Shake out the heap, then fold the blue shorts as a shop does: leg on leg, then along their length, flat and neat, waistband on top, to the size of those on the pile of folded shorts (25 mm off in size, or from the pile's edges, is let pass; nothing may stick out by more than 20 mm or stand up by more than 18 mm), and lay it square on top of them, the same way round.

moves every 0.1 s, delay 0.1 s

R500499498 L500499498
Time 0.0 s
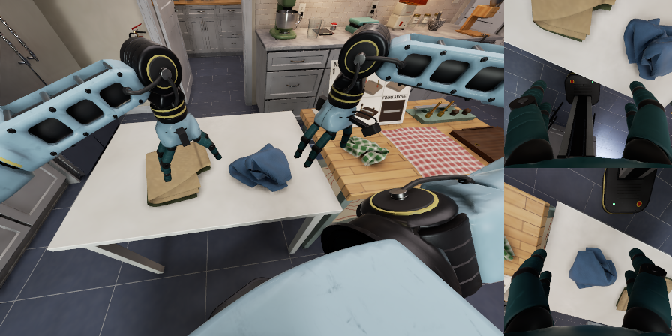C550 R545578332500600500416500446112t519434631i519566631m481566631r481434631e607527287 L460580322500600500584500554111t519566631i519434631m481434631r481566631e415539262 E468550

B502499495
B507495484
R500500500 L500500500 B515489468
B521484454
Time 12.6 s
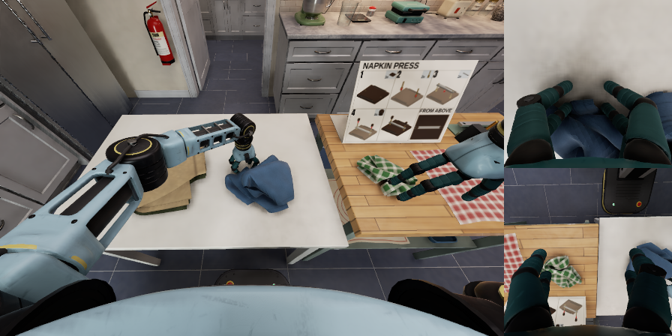C554 R592577293500600500400500499112t519434631i519566631m481566631r481434631e621526223 L490646356500600499593501536038t519527631i519473631m481468630r481527631e441570302 E500554

Lm500505500
Lt500497500i500503500r500497500
Lt500497500i500503500r500497500
hold
Lm500504500
Lt500499500i500501500m500502500r500498500
Lt500495499i500507499m500507500r500493499
Lt500497500i500503500m500504500r500497500
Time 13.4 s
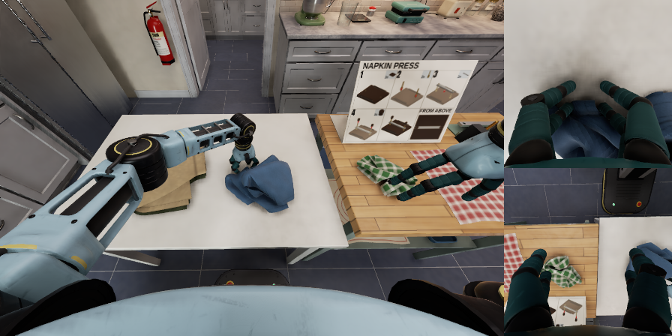C554 R592577293500600500400500499112t519434631i519566631m481566631r481434631e621526223 L490646356500600499593501536029t519523631i519477631m481470631r481523631e441570302 E500554

hold
Lm500504501
hold
L500502499t500498500i500502500m500506500r500498500
Lt500497499i500504499m500505499r500495499
L500502500t500499500i500500501m500501500r500499500
Lt500499500i500501500m500504500r500499500
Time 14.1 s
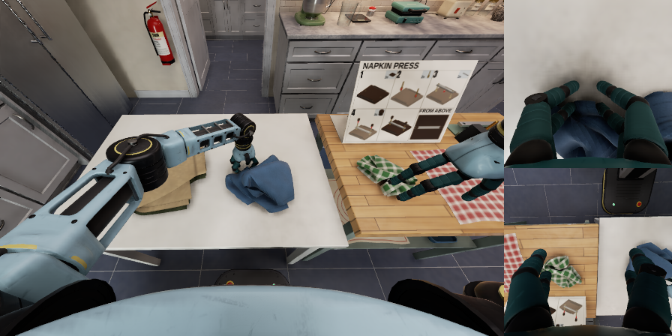C554 R592577293500600500400500499112t519434631i519566631m481566631r481434631e621526223 L491646356500600499593501536022t519519630i519481630m481473631r481519631e441570302 E500554

Li500501501
Li500501500
Lm500504500
hold
Lt500499500i500503499m500503500r500497499
Lt500491497i500514495m500514496r500486495
Lt500500501i500500501m500504500r500499500
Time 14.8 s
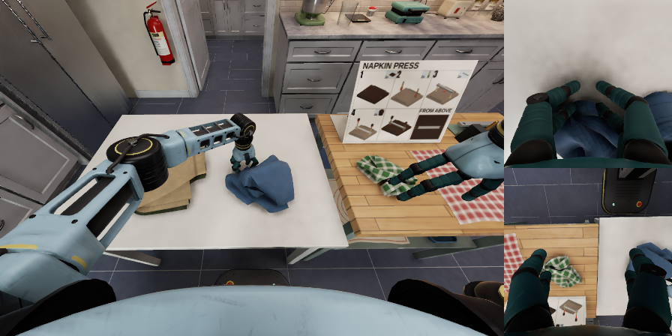C554 R592577293500600500400500499112t519434631i519566631m481566631r481434631e621526223 L491646356500600499593501536014t519516630i519485630m481476630r481516630e441570302 E500554

L499501499t500503501i500496501m500503501
Lt500502501i500495502m500502501r500503502
L499501499t500499500i500499501m500502501r500500501
L499502499m500503501
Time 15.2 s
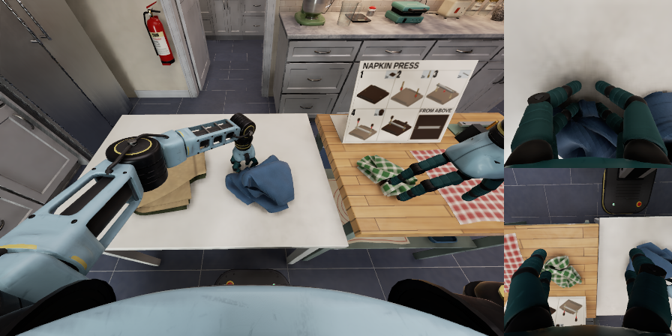C554 R592577293500600500400500499112t519434631i519566631m481566631r481434631e621526223 L490646356500600499593500536016t519516631i519483631m481480630r481517631e441570302 E500554

Lm500503501
Lt500498500i500503500m500504500r500496500
L500502499t500497500m500504500
Lt500499500i500503499m500502500r500497499
L500501499t500494498i500510496m500510497r500490496
Lt500499499i500503499m500503499r500496498
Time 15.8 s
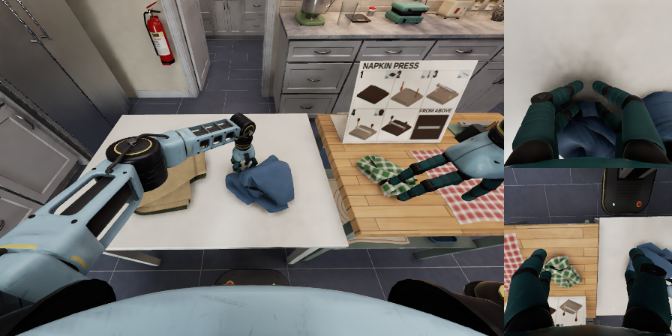C554 R592577293500600500400500499112t519434631i519566631m481566631r481434631e621526223 L490646356500600499593501536010t519514631i519487631m481480631r481515631e441570302 E500554

Lt500493497i500511496m500512496r500487495
Lt500500501i500498502m500502501r500499501
hold
Lt500502502m500501501
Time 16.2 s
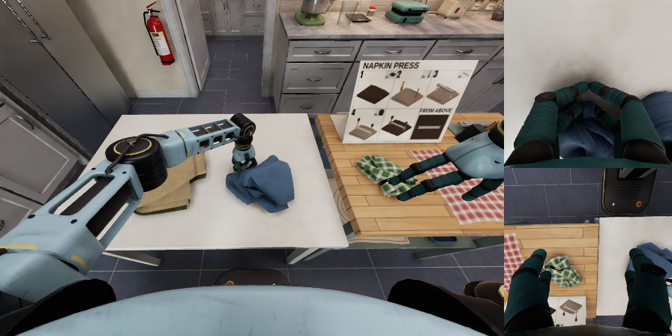C554 R592577293500600500400500499112t519434631i519566631m481566631r481434631e621526222 L491646356500600499593500536001t519510630i519493629m481486630r481509629e441570302 E500554

Lm500502501
L499502499t500498501i500502501m500503501r500498501
Lt500496500i500504500m500503501r500496501
Lt500495500i500505500m500504500
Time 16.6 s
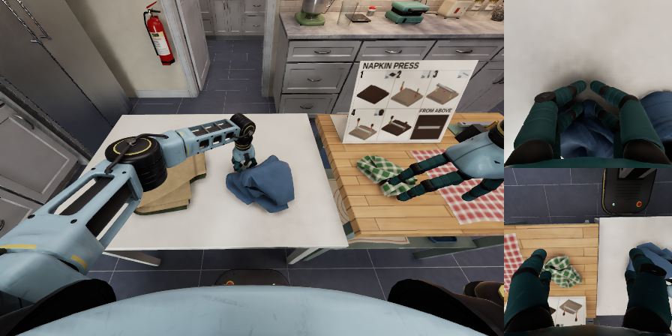C554 R592577293500600500400500499112t519434631i519566631m481566631r481434631e621526223 L490646356500600499593500536001t519509631i519491631m481487631r481509631e441570302 E500554

L500502500t500495500i500506500m500499500r500494500
Lt500495500i500505500r500493499
Lt500494499i500506499r500493499
L499501499t500494497i500509496m500507498r500492496
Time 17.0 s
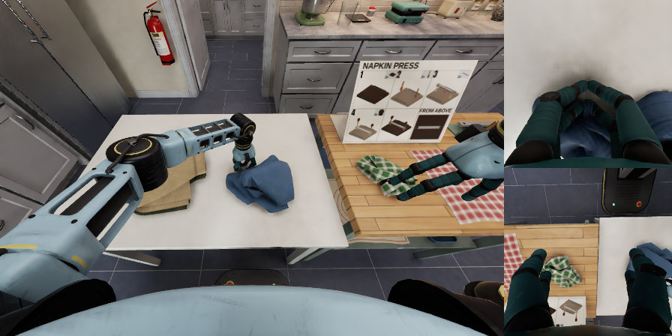C554 R592577293500600500400500499112t519434631i519566631m481566631r481434631e621526223 L491646356500600499593500536000t519506632i519493633m481485631r481505632e441570302 E500554

Lt500487493i500520489m500519493r500482490
Lt500479487i500532479m500531484r500471480
Lt500474483i500538470m500537476r500465472
Li500538470
hold
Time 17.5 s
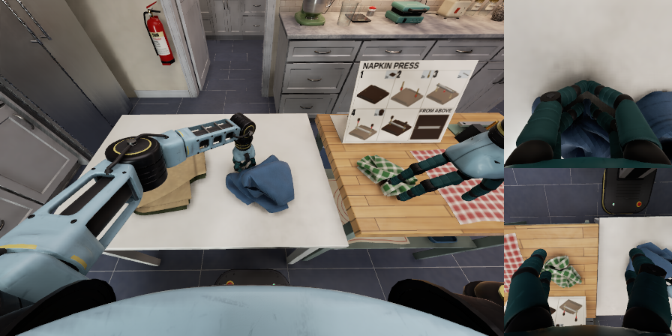C554 R592577293500600500400500499112t519434631i519566631m481566631r481434631e621526223 L491646356500600499593500536000t519504631i519494632m481488630r481503631e441570302 E500554

hold
L499493499501500500500
L499484499502500500500
L500472499502501500500
L501463498502502501500m500533477
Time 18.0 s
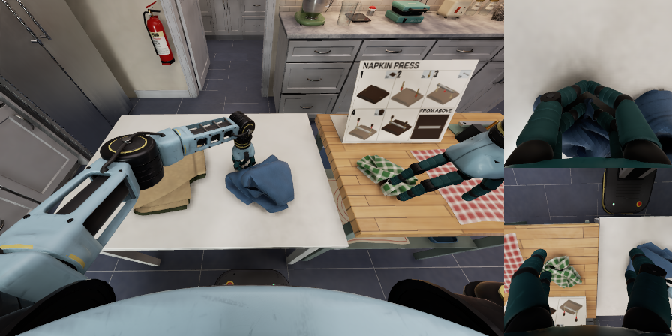C554 R592577293500600500400500499112t519434631i519566631m481566631r481434631e621526222 L491642356500600501593499536000t519504631i519494632m481491630r481504631e438567302 E500554

L500457497502502501500
L500456497503501501500
L500456497503501501500
L500456497503502501500
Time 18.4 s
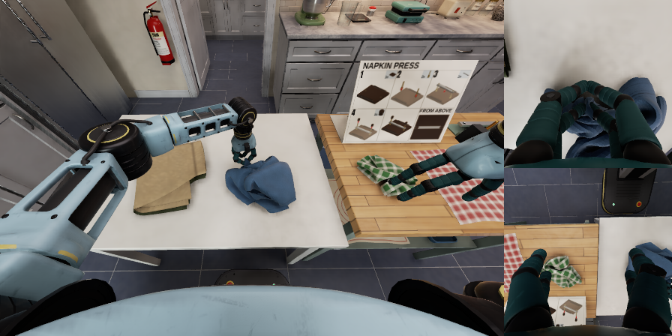C554 R592577293500600500400500499112t519434631i519566631m481566631r481434631e621526222 L491627355499600505594499534000t519504631i519494632m481491630r481504631e433560303 E500554

L500456496505504502500
L500457495508505502500
L501457494510506502500
L501457493511506502500
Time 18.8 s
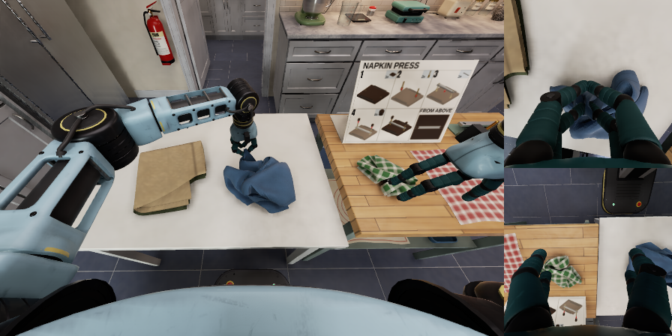C554 R592577293500600500400500499112t519434631i519566631m481566631r481434631e621526222 L491612354497599514596499529000t519504631i519494632m481491630r481504631e429553303 E500554

L502457492511507502500
L501458491512507502500
L502458490512507502500
L501458489511506502500
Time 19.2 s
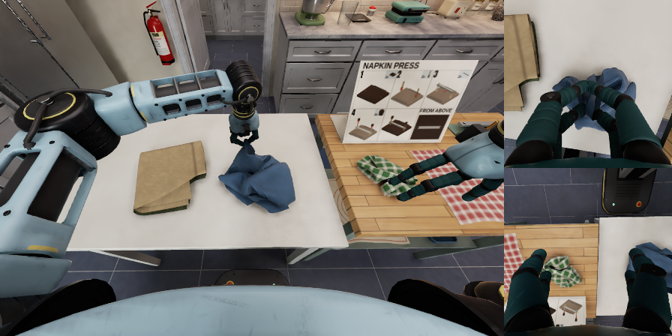C554 R592577293500600500400500499112t519434631i519566631m481566631r481434631e621526222 L492597352497596529598497520000t519504631i519494632m481491630r481504631e425545302 E500554

L502457489511506502500
L501457489511506502500
L501458489511506502500
L501458489511506503500
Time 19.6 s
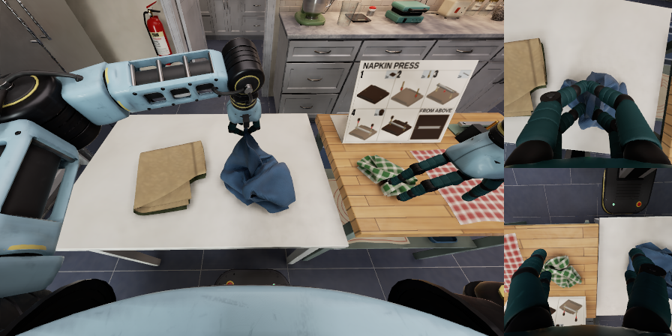C554 R592577293500600500400500499112t519434631i519566631m481566631r481434631e621526222 L493582349497591542599497513000t519504631i519494632m481491630r481504631e422538301 E500554

L501457490511507502500
L500457490512507502500
L499457491512506502500
L499458491512506501500
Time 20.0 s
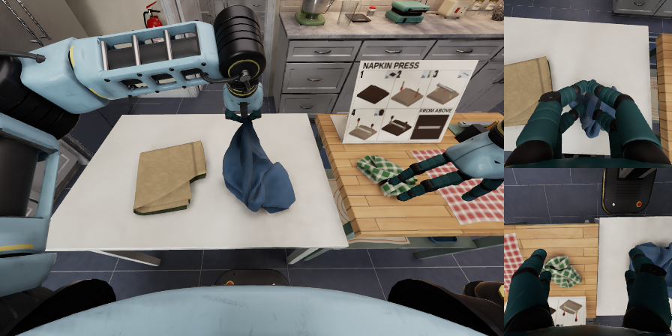C554 R592577293500600500400500499112t519434631i519566631m481566631r481434631e621526222 L494567346499584555600499504000t519504631i519494632m481491630r481504631e420531298 E500554

L499458492511506500500
L499457492511506499500
L498457492511505499500
L498457492511505498500
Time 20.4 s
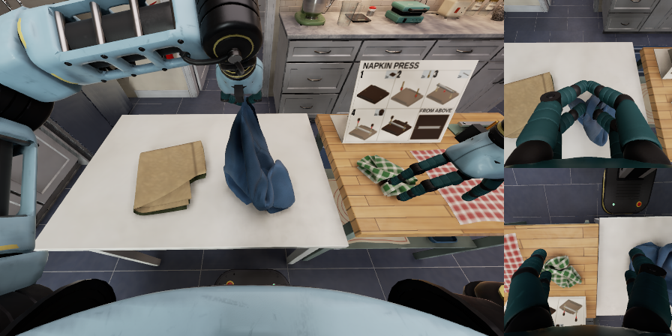C554 R592577293500600500400500499112t519434631i519566631m481566631r481434631e621526222 L494552344503575566600499497000t519504631i519494632m481491630r481504631e418525296 E500554

L498457492511505498500
L498457492511506498500
L497458493512506498500
L497457493512505498500
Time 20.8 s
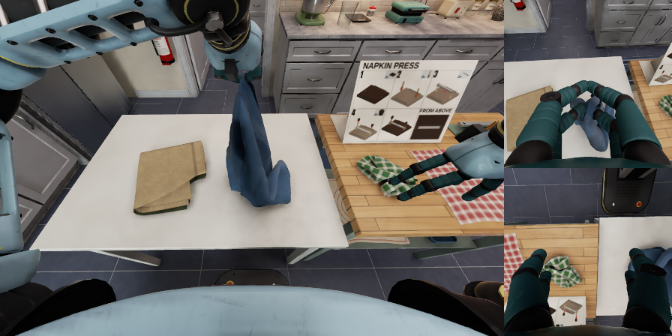C554 R592577293500600500400500499112t519434631i519566631m481566631r481434631e621526222 L494537342509566575599497490000t519504631i519494632m481491630r481504631e415521292 E500554

L497457493512505498500
L497457493511505498500
L497457493511506498500
L497457493512506498500
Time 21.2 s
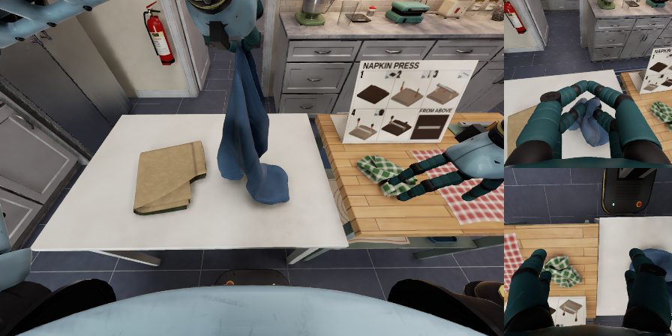C554 R592577293500600500400500499112t519434631i519566631m481566631r481434631e621526222 L493522340515555582599497484000t519504631i519494632m481491630r481504631e412517289 E500554

L497457493512506498500e492490489
L496458493512505498500
L496457493512505498500
L496457493512505498500
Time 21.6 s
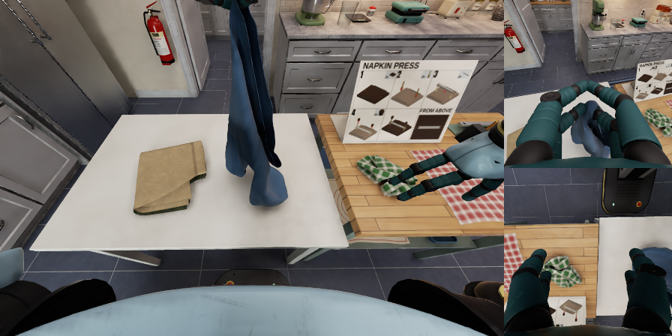C554 R592577293500600500400500499112t519434631i519566631m481566631r481434631e621526223 L493507338522542588597498477000t519504631i519494632m481491630r481504631e410514286 E500554

L495457493512506498500
L495459494511506498500
L495464495510505498500
L496471495508504498500
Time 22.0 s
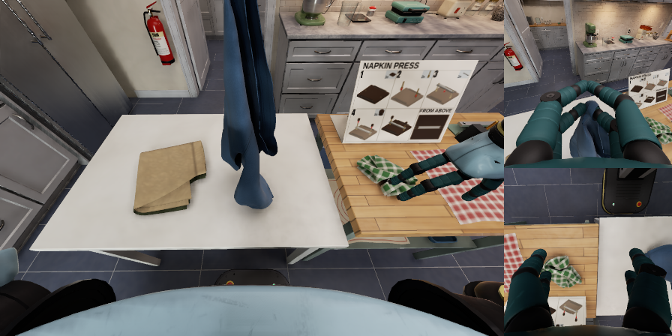C554 R592577293500600500400500499112t519434631i519566631m481566631r481434631e621526223 L492493337529530591595499470000t519504631i519494632m481491630r481504631e408512283 E500554

L497482496
hold
L499497499501500500500
hold
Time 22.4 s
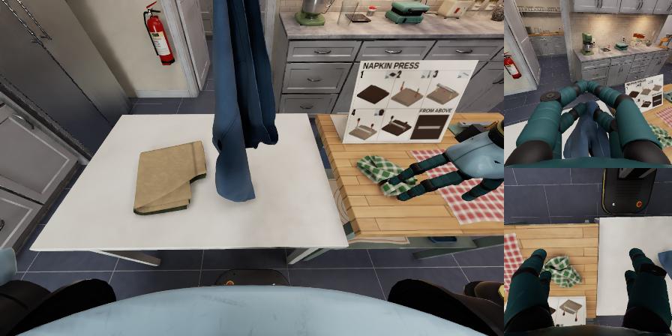C554 R592577293500600500400500499112t519434631i519566631m481566631r481434631e621526223 L491488336531526592595500468000t519504631i519494632m481491630r481504631e408512282 E500554

hold
hold
hold
hold
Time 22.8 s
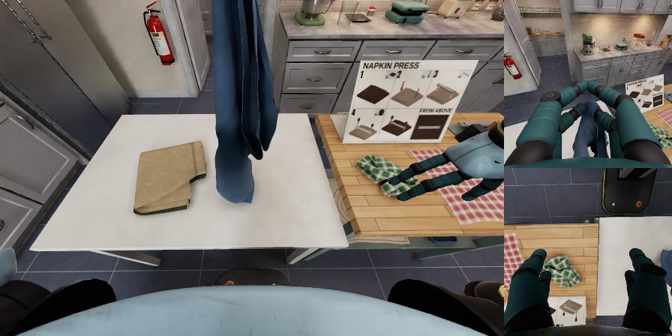C554 R592577293500600500400500499112t519434631i519566631m481566631r481434631e621526223 L491489336531526592595500468000t519504631i519494632m481491630r481504631e408512282 E500554

hold
hold
hold
hold
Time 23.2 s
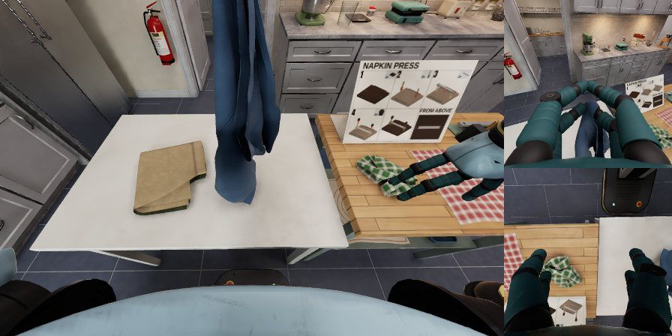C554 R592577293500600500400500499112t519434631i519566631m481566631r481434631e621526223 L491489336531526592595500468000t519504631i519494632m481491630r481504631e408512282 E500554

hold
hold
hold
hold
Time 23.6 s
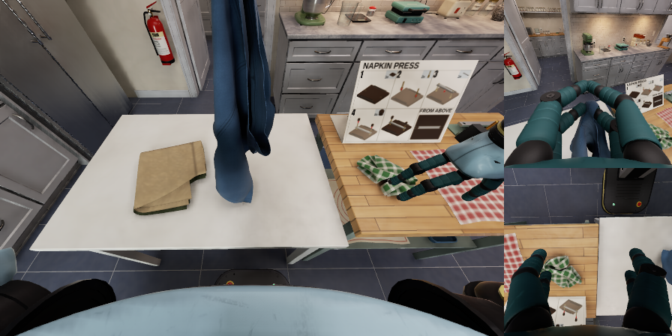C554 R592577293500600500400500499112t519434631i519566631m481566631r481434631e621526223 L491489336531526592595500468000t519504631i519494632m481491630r481504631e408512282 E500554

hold
hold
hold
hold
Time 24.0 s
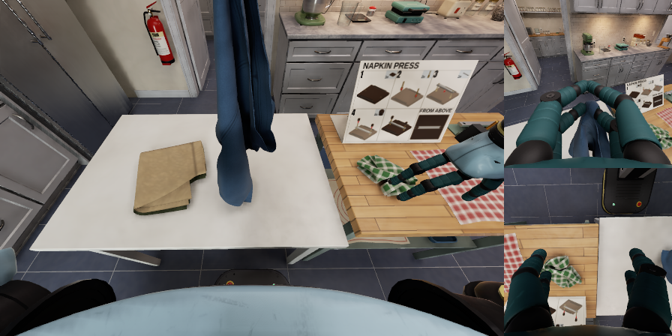C554 R592577293500600500400500499112t519434631i519566631m481566631r481434631e621526223 L491489336531526592595500468000t519504631i519494632m481491630r481504631e408512282 E500554

hold
hold
hold
hold
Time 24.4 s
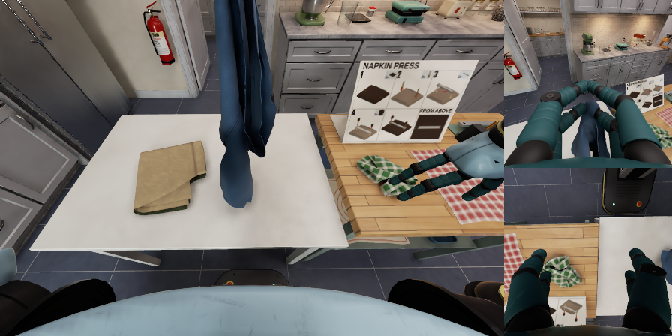C554 R592577293500600500400500499112t519434631i519566631m481566631r481434631e621526223 L491489336531526592595500468000t519504631i519494632m481491630r481504631e408512282 E500554

hold
hold
hold
hold
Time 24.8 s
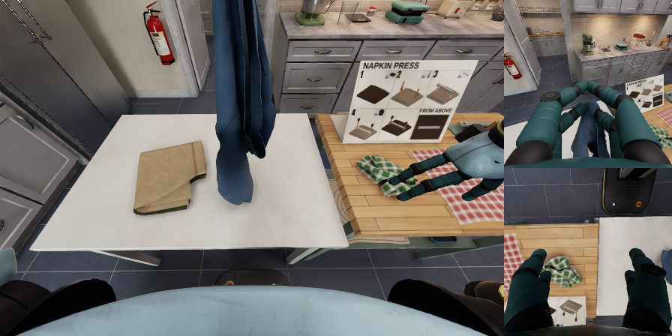C554 R592577293500600500400500499112t519434631i519566631m481566631r481434631e621526223 L491489336531526592595500468000t519504631i519494632m481491630r481504631e408512282 E500554

hold
hold
hold
hold
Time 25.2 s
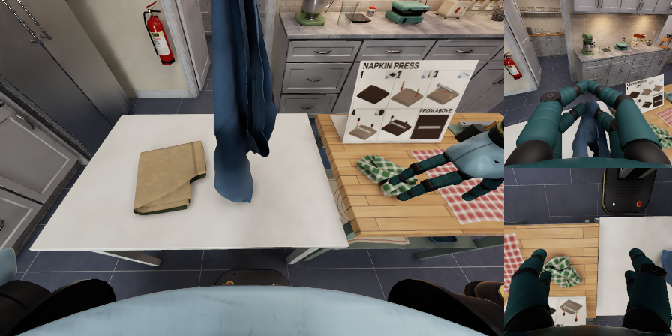C554 R592577293500600500400500499112t519434631i519566631m481566631r481434631e621526223 L491489336531526592595500468000t519504631i519494632m481491630r481504631e408512282 E500554

hold
hold
hold
hold
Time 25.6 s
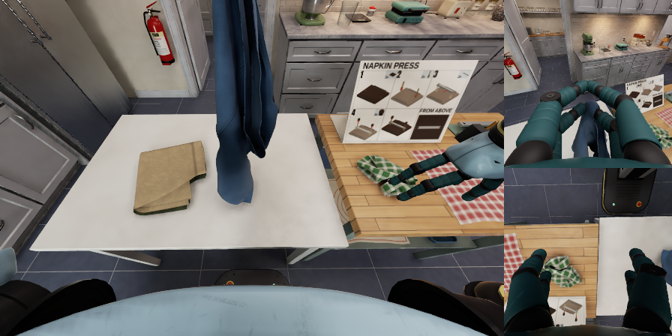C554 R592577293500600500400500499112t519434631i519566631m481566631r481434631e621526223 L491489336531526592595500468000t519504631i519494632m481491630r481504631e408512282 E500554

hold
hold
hold
hold
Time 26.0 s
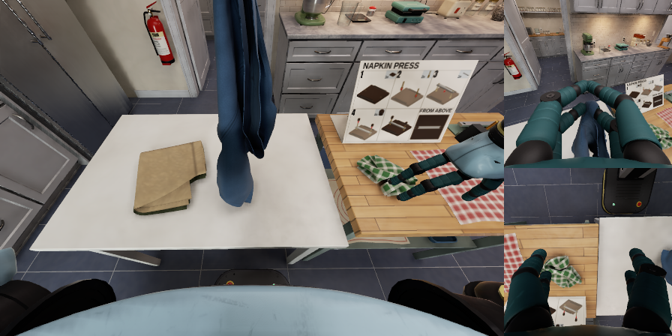C554 R592577293500600500400500499112t519434631i519566631m481566631r481434631e621526223 L491489336531526592595500468000t519504631i519494632m481491630r481504631e408512282 E500554

hold
hold
hold
hold
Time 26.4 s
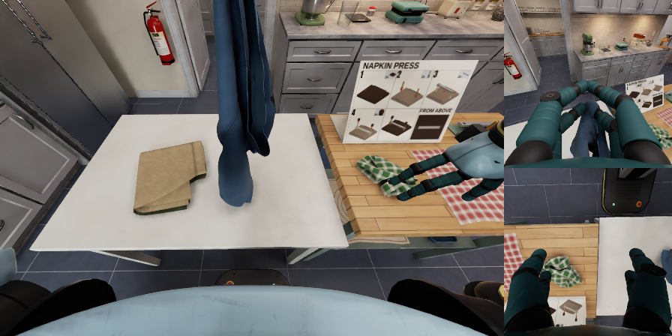C554 R592577293500600500400500499112t519434631i519566631m481566631r481434631e621526223 L491489336531526592595500468000t519504631i519494632m481491630r481504631e408512282 E500554

hold
hold
hold
hold
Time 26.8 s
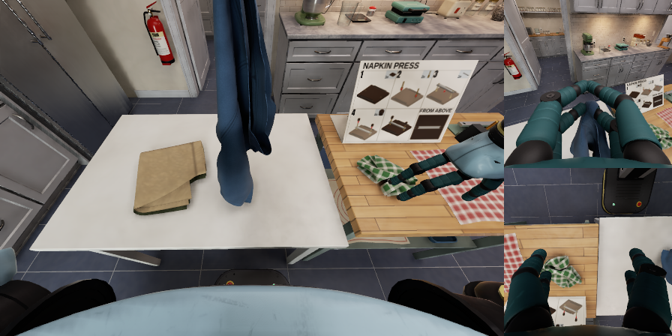C554 R592577293500600500400500499112t519434631i519566631m481566631r481434631e621526223 L491489336531526592595500468000t519504631i519494632m481491630r481504631e408512282 E500554

hold
hold
hold
hold
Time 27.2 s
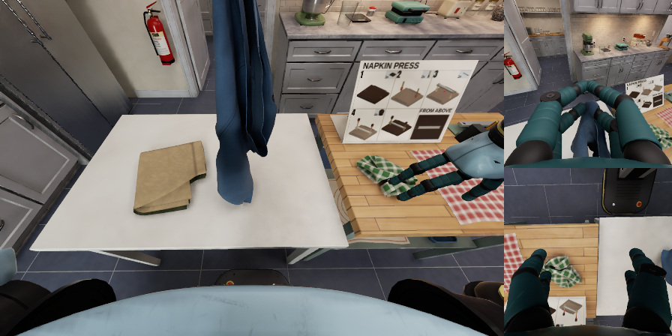C554 R592577293500600500400500499112t519434631i519566631m481566631r481434631e621526223 L491489336531526592595500468000t519504631i519494632m481491630r481504631e408512282 E500554

hold
hold
hold
hold
